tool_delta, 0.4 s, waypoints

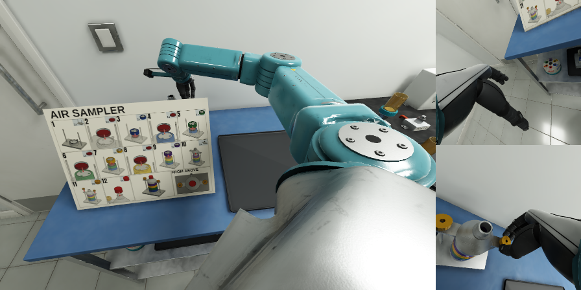R -119 359 594, 0 100 0, 20 1 98, 18, tips 14 30 124, 21 63 125, 4 63 125. L -353 468 -58, 5 100 -4, 79 -6 -61, 96, tips 15 12 123, 21 -106 124, 4 -106 125. Base. Head -53 46. Camera 1360, 0 72 70, 100 0 0

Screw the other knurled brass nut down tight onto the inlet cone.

R498502498499500587485t504516496i499490497m500497498 L501500500501500500500 B500500500
